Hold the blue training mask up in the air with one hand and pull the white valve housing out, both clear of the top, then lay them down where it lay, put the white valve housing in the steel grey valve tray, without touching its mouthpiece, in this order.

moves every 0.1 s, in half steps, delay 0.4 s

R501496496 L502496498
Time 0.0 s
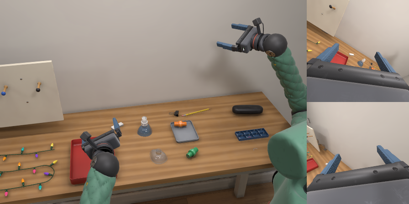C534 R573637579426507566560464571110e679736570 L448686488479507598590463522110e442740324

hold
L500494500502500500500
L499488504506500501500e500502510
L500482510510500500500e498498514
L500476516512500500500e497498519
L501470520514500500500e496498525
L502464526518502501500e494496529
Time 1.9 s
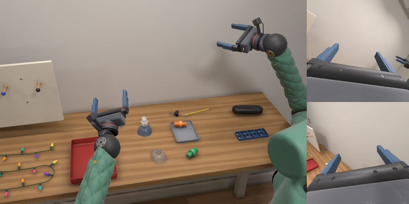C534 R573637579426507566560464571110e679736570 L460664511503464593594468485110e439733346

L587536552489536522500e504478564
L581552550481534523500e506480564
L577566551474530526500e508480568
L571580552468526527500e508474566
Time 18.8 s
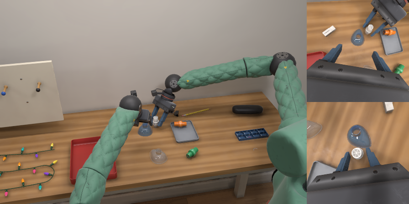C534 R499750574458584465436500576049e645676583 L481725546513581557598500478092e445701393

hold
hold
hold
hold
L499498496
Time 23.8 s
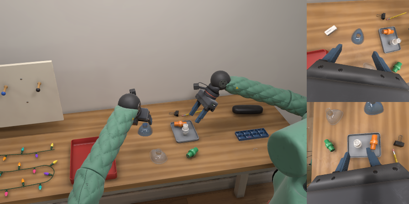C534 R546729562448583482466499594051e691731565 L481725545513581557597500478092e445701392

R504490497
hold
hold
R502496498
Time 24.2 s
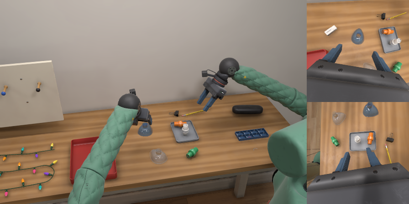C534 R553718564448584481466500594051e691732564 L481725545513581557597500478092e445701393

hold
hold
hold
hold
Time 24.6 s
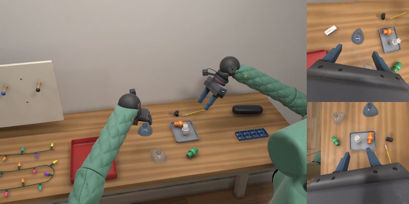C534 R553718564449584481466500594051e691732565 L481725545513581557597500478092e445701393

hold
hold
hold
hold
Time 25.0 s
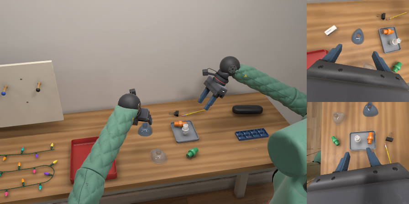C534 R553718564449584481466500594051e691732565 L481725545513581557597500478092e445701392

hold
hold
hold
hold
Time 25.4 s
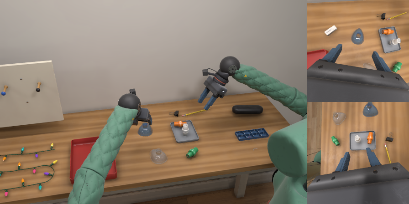C534 R553718564449584481466500594051e691732565 L481725545513581557597500478092e445701392

done
